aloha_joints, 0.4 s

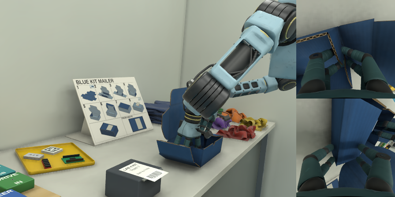R joints 32 43 -63 96 80 -46 -74, 432 -59 72, 9 65 -75, -30 74 60, 55, tips 19 -35 131, 19 36 130, -19 35 131, -19 -36 131. L joints 21 42 -61 112 31 -82 -37, 361 157 31, 13 2 -99, 11 99 3, 0, tips 19 -4 123, 19 -17 130, -19 -7 126, -19 8 127. Torso joints 791. Base. Camera -199 1068 392, 63 -76 -15, -76 -64 6
[0.364, 0.740, -1.066, 1.958, 0.548, -1.428, -0.640, 0.00, 0.019, -0.004, 0.123, 0.019, -0.017, 0.130, -0.019, -0.007, 0.126, -0.019, 0.008, 0.127, 0.563, 0.747, -1.108, 1.669, 1.396, -0.809, -1.291, 0.49, 0.019, -0.035, 0.131, 0.019, 0.036, 0.130, -0.019, 0.035, 0.131, -0.019, -0.036, 0.131, 0.791, 0.000, 0.000, 0.000]

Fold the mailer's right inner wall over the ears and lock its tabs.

[0.363, 0.737, -1.072, 1.952, 0.539, -1.426, -0.640, 0.00, 0.019, -0.018, 0.112, 0.019, 0.002, 0.122, -0.019, 0.005, 0.120, -0.019, -0.005, 0.120, 0.566, 0.709, -1.188, 1.788, 0.924, -0.801, -0.909, 0.49, 0.019, -0.035, 0.131, 0.019, 0.035, 0.131, -0.019, 0.035, 0.131, -0.019, -0.034, 0.131, 0.791, 0.000, 0.000, 0.000]
